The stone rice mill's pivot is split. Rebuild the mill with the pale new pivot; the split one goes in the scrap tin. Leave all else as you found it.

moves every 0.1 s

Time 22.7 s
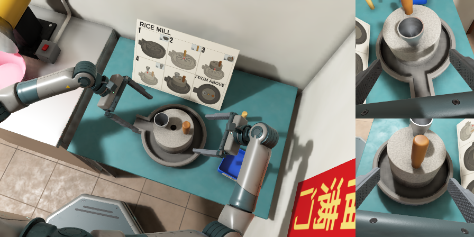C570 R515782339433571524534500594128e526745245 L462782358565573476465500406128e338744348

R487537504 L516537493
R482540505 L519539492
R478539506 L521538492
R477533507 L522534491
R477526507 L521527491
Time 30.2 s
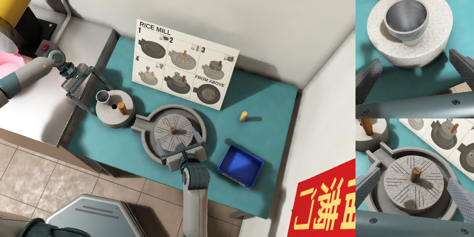C570 R492788339475566570594500534128e501768211 L411820387557573463446500416128e321748347

R503504498500503500500
hold
hold
R499499499
R498500501500500500460
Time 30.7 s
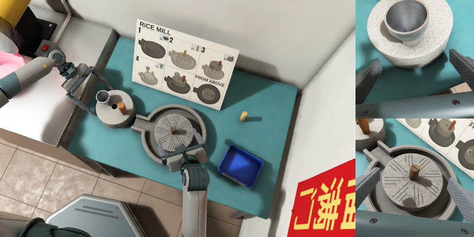C570 R493789339476566571595500531128e500768210 L411820387557573463446500416128e321748347

R496506508500500500460
R494514515500500500460
R492521522500500499467
R490524526
R490523525
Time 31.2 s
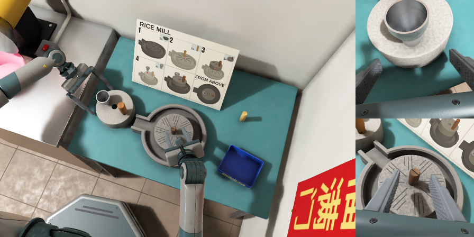C570 R491795346477567571595500531056e498772215 L411820387557573463446500416128e321748347

R491520522
R494513514500500500500
R496507507
hold
hold
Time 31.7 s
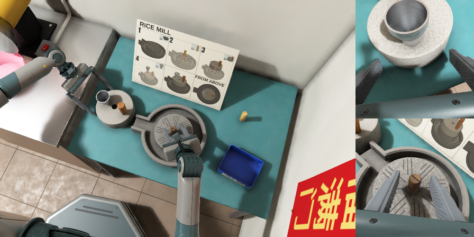C570 R489800350477567571595500531056e495775220 L411820387557573463446500416128e321748347

hold
R499499499500500500460
R499499499500500500460
R499499499500500500461
hold
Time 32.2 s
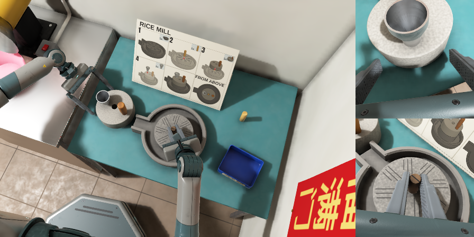C570 R489800350476567571595500531020e495775220 L411820387557573463446500416128e321748347

R499497499
R499489499
R499479499
R499470499
R501465498500501500500
R513467493500505500500e498502505
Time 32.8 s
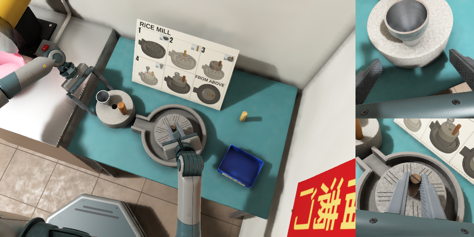C570 R489793350477567571595500531020e498773221 L411820387557573463446500416128e321748347

R528472485500509500500e483512503
R544481478501512500500e476515497
R555488472500513500500e483509489
R562494469500514500500e494500482
R565498468500514500500
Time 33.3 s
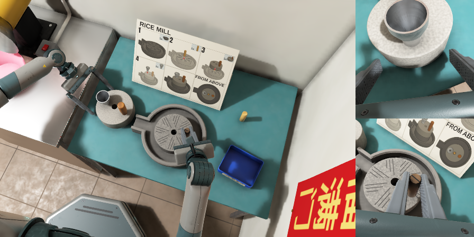C570 R505786343486566574598501518020e493776219 L411820387557573463446500416128e321748347

R566500468500513499500
R566501468500513499500
R566503468500513499500
R566504467500513499500
R566506468500513499500
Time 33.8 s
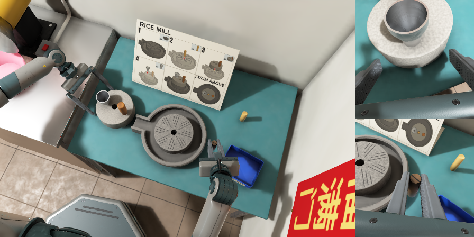C570 R530787331499566575600501501020e494773211 L411820387557573463446500416128e321748347

R565509468499513499500
R563512469499514500500
R559515471499514500500
R548518476500513500500e499500497
R536519482500511499500
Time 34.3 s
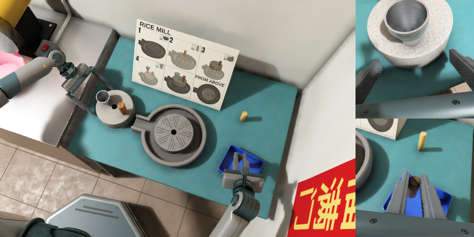C570 R554792320511567574599501484021e495772208 L411820387557573463446500416128e321748347

R521514489
R510508494
hold
hold
hold
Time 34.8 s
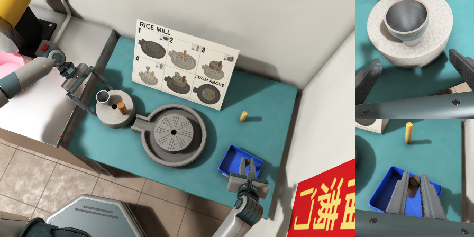C570 R560796318516567573598500478021e493772207 L411820387557573463446500416128e321748347

hold
R499505500
R499513500
R499523500
R499529499500501500500
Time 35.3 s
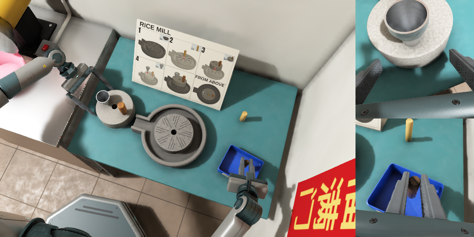C570 R560799318516567573598500478021e492773208 L411820387557573463446500416128e321748347

R499529499
R498524499
R499515499
R498508499
hold
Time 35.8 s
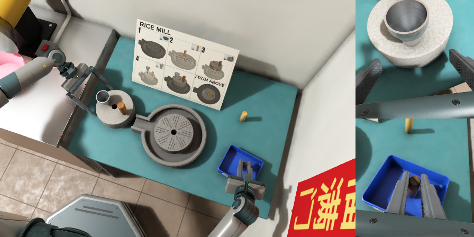C570 R560808318517567573597500477021e489776209 L411820387557573463446500416128e321748347

hold
R499500499500500500536
hold
R499499498
R499495497
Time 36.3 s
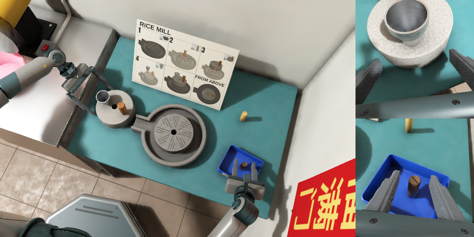C570 R560808318517567573597500477057e489776209 L411820387557573463446500416128e322748347

R496487488
R494479480
R493472480
R494468489
R498472514e514494509
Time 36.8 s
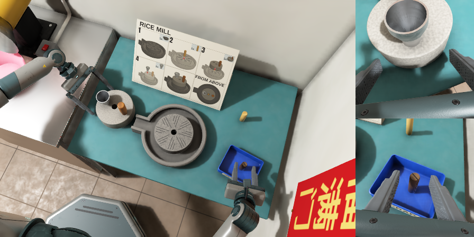C570 R558800313517567573597500477057e488774204 L411820387557573463446500416128e321748347

R501479540500501500500e521497530
R503488560
R505494569
R505498572500501500500
R506501572e509505572
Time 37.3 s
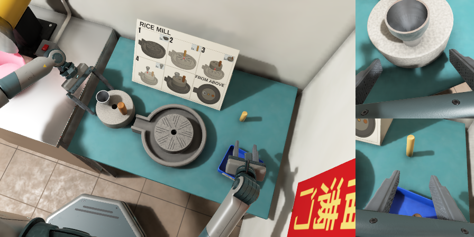C570 R560797335517567572597500476057e496774219 L411820387557573463446500416128e322748348

R506504571501502499500e500507577
R505508568e497505574
R504513557
R503516544
R502513526500501500500
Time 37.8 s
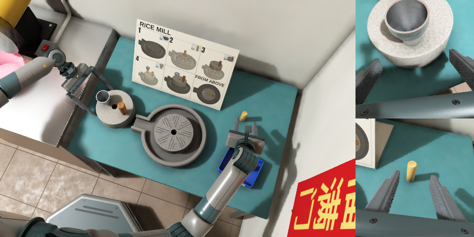C570 R562802358519566572597500475057e496775244 L411820387557573463446500416128e321748347

hold
hold
R499500501
hold
hold
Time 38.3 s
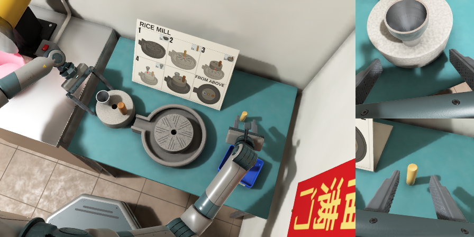C570 R562803361519566572597500474057e496775248 L411820387557573463446500416128e321748347

R500506508
R500514516
R501521524
R502524527
R503523526
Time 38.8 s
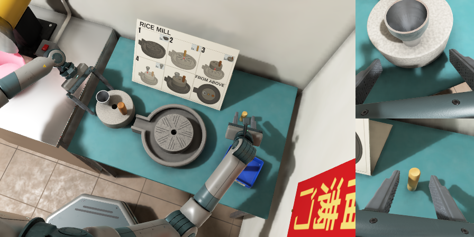C570 R563810368519566572597500474057e495775253 L411820387557573463446500416128e321748347

R503519522
R502513515
hold
hold
hold
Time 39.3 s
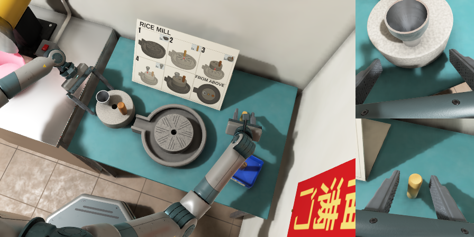C570 R564814373519566572597500474057e495774260 L411820387557573463446500416128e321748347

hold
R498499499500500500460
R499498499500500500460
R499498499500500500460
R499498499500500499473
hold
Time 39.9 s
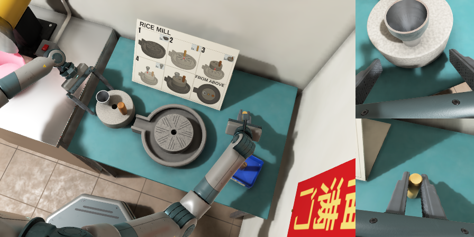C570 R564814373519566572597500474021e495774260 L411820387557573463446500416128e321748347

hold
R499498499500500500500
R499498499
R498497499
R496489499500498500500
R491479498500496500500
R479468495500493500500
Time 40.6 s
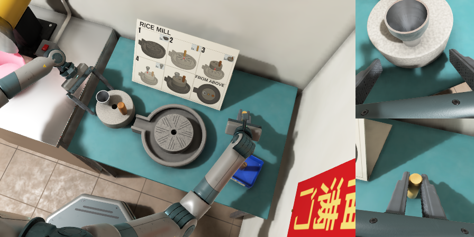C570 R563812372519567572597500475021e495774259 L411820387557573463446500416128e321748347

R466461492500490500500e504501482
R452460488501488500500e501504476
R442463485500487500500e498506473
R436468484500486500500e495508473
R432472483500486501500e493509474
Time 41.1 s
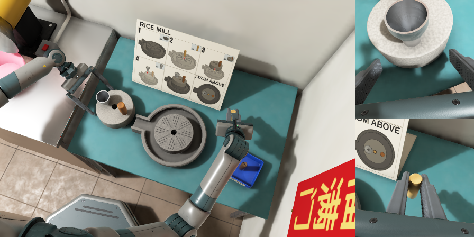C570 R547799368509566574599499489021e494776250 L411820387557573463446500416128e321748347

R430477482500485501500e491509475
R428480481500485501500e490508476
R428483481500485501500e489508477
R427485480500485501500e488508478
R426488480500485500500e487508479
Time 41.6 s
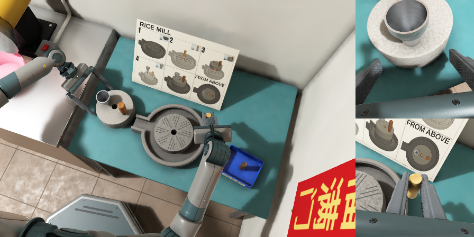C570 R521791362495567575600500507021e490779240 L411820387557573463446500416128e321748347

R426491480500485500500e487508480
R428495480500485500500e487507481
R432499481500485501500
R443505483500486501500
R456510487500487501500
